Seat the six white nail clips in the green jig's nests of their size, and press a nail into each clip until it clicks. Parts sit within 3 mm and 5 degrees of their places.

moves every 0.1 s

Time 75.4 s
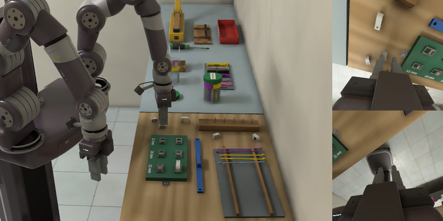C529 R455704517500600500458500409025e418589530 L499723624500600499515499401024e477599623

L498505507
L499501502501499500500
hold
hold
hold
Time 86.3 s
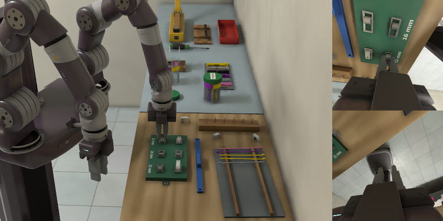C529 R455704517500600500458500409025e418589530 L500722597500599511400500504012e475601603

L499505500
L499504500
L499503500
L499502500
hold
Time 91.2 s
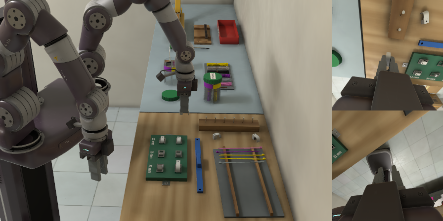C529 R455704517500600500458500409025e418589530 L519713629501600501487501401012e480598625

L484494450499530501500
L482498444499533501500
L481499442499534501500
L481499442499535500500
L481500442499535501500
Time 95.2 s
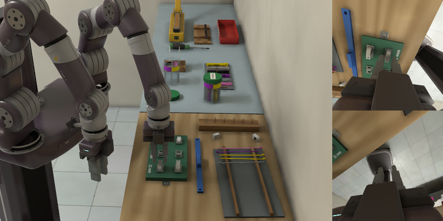C529 R455704517500600500458500409025e418589530 L499716557502600500400502502024e470604586

L506469514500483500500
L511469523500472501500
L515471529500463501500
L517482535500457500500
L518493538500454500500
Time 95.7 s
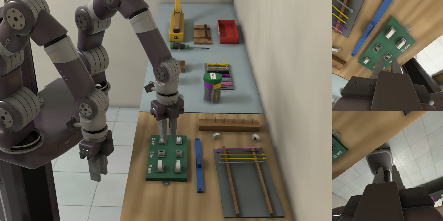C529 R455704517500600500458501409025e418589530 L505704572501600500417501444024e468595598

L518499538500454500500
L519500538501453500500
L518500537501453500500
L518500538500453500500
L518499538500452500500
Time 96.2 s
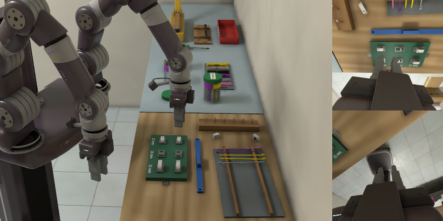C529 R455704517500600500458501409025e418589530 L515704591500600500488500401024e472594608

L518499538501453500500
L517500534501459500500
L514500529501465499500
L510500521501473499500
L506500514500482500500
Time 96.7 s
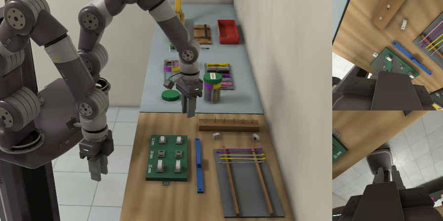C529 R455704517500600500458500409025e418589530 L522704606500600500549500413024e476595615

L503500508500491500500
L501499503
hold
hold
B502504497
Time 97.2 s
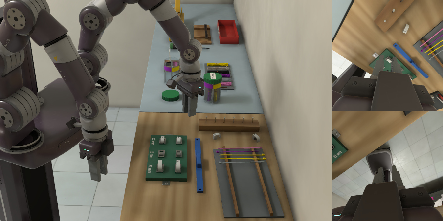C529 R455704517500600500458500409025e418589530 L523704607500600500553500415024e477596616

B508514489
B516528477
B523539468
B525543465
B523540468
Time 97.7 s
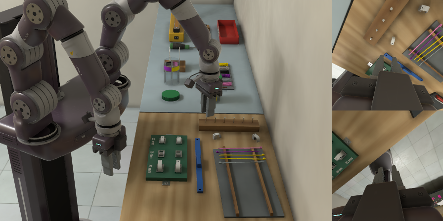C529 R465704524500600500449500414025e427589539 L542704607500600500545500411024e493596619

B518531475
B510517486
hold
hold
hold
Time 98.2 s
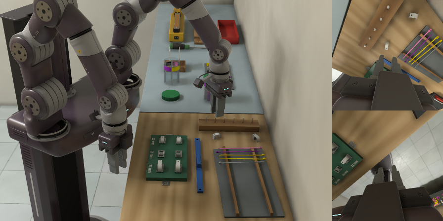C529 R468704525501600500446501416025e433589544 L547703606500600500542500409024e502595620

hold
hold
hold
hold
hold
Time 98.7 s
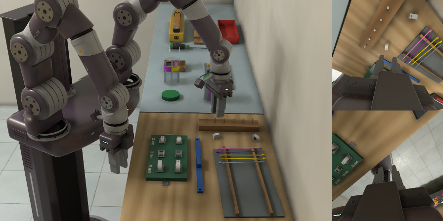C529 R468704525500600500446500416025e433589544 L547704606500600500542500409024e503596620

L499518502
L501537505
L501544505
L501537504
L500522503
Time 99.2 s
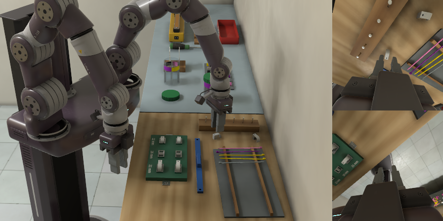C529 R469704525500600500446500416025e433589544 L548721608499600500542500409024e512604618

hold
hold
hold
L499506500500499499500
L499512500
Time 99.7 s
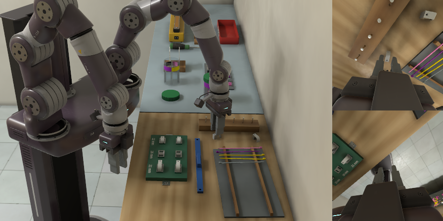C529 R468704525500600500446500416025e433589544 L548724608500600500542500409024e513606618

L499511500
L499507500
L499503500
hold
hold
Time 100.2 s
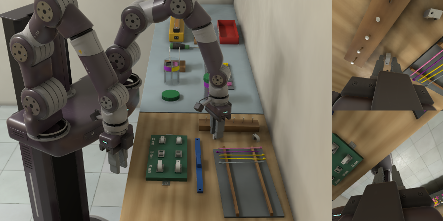C529 R468704525500600500446500416025e433589544 L548726608501600500542500409024e515608617

L499499500501500500476
hold
L499499500500500500500
hold
L500493501
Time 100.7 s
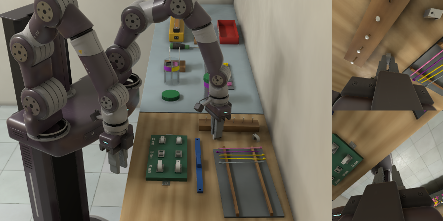C529 R468704525500600500446500416025e433589544 L548726608500600501543500410011e515608617

L500481501
L496471498500504500500
L488468494500511500500
L481474489500521500500
L473485485500531501500
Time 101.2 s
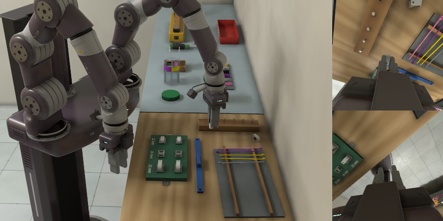C529 R468704525500600500446500416025e433589544 L543713604501600500521500402011e506600618

L468494482500538501500
L464498480500541501500
L462499479500544501500
L462500478500545501500
L461500478499545501500
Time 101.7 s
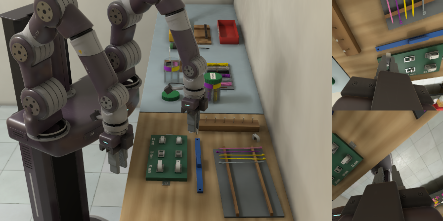C529 R468704525500600500446500416025e433589544 L524712593501600501447501415011e495596613

L462500478499544501500
L462502479500544501500
L462506478500544501500
L464509480499541501500
L468511482499537501500
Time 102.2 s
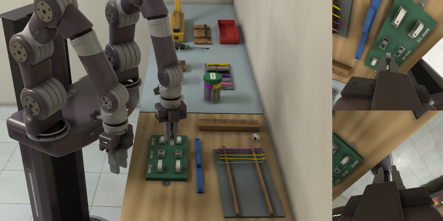C529 R468704525500600500446500416025e433589544 L506715582501600500403501477011e486595606

L475511486499529501500
L482510490500521501500
L489508495500513500500
L495504498
hold
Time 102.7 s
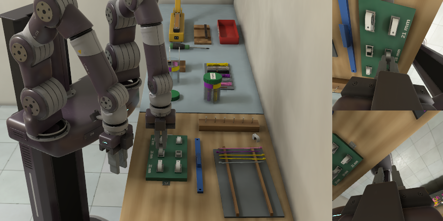C529 R468704525500600500446500416025e433589544 L499719578500600500400500504011e484598601

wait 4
L500500501
hold
hold
hold
L500503499499500500500
L500506498
L500507498499501500500
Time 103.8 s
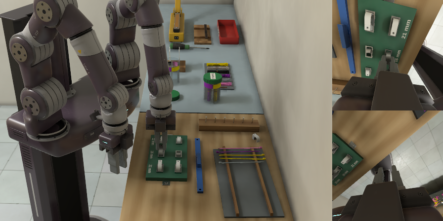C529 R468704525500600500446500416025e433589544 L499721577500600499400500504011e485599600

L500506499
L499505501
L499503501
hold
L500500501
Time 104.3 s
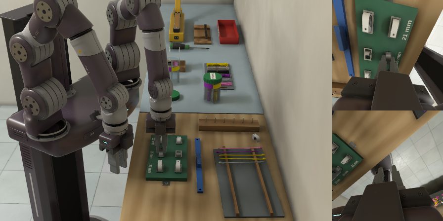C529 R468704525500600500446500416025e433589544 L499723577500600499400500504011e486601598

hold
hold
L500500501500500500513
hold
hold
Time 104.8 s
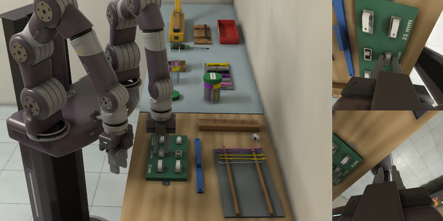C529 R468704525500600500446500416025e433589544 L499723577500600499400500504024e486601598

L499500500
L499494500
L499483500
L505480502499499500500
L516484506499497500500
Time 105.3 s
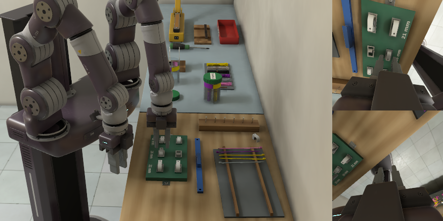C529 R468704525500600500446501416025e433589544 L501717578500600498400500503024e484597602

L530492511499494500500
L544497513498492499500
L553499517497491498500
L559500519497490498500
L562500521498489498500
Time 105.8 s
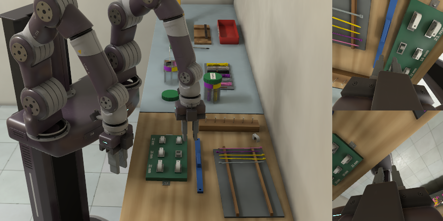C529 R468704525500600500446501416025e433589544 L526716586501600493401501488024e495598609

L563500521498489498500
L563499521497489497500
L563500521497489497500
L564500521498489497500
L562502521498489497500
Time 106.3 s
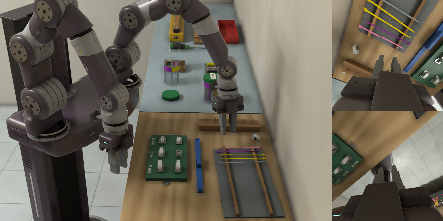C529 R468704525500600500446500416025e433589544 L559716597506599489405502468024e512605616

L559505520498489496500
L552510517498490496500
L540513513499493497500
L529513510499495498500
L517509506
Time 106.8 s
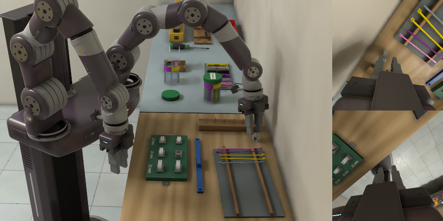C529 R468704525500600500446500416025e433589544 L582722605510599487410504456024e526616621

L507504502500498498500
hold
hold
L499499500500500500500
hold
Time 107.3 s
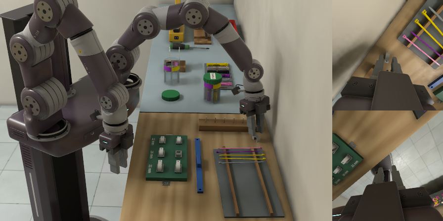C529 R468704525500600500446500416025e433589544 L583723605512599487411505455024e527618621

hold
L499505502
L499510504
L499509503
L499506501
